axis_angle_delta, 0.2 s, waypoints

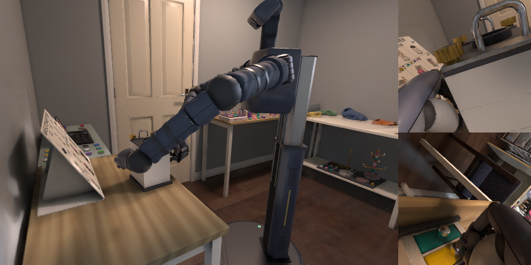R 473 179 75, 62 71 -33, -73 39 -56, 0, tips 21 44 80, 18 46 124, 6 43 74, -10 40 66, -22 38 60. L 594 274 76, 9 -56 -82, -66 58 -47, 0, tips 15 -41 124, 22 -49 125, 7 -50 125, -10 -41 61, -21 -40 55. Base. Camera 352 1054 437, -1 -97 -26, -100 0 3

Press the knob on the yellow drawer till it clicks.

right position: 0.8 0.2 0.0; rotation: 0.01 -0.33 -0.95 1.6; thumb: 0.0 0.0 0.0; index: -0.1 0.6 0.2; middle: 0.0 0.0 0.0; ring: 0.0 0.0 0.0; little: 0.0 0.0 0.1
left position: -0.2 -0.4 -0.2; rotation: -0.37 0.32 -0.87 2.1; thumb: 0.1 -0.4 -0.1; index: 0.1 0.1 -0.1; middle: -0.1 0.2 -0.1; ring: 0.0 0.0 0.0; little: 0.0 0.0 0.0
base: 0.0 0.0 0.0
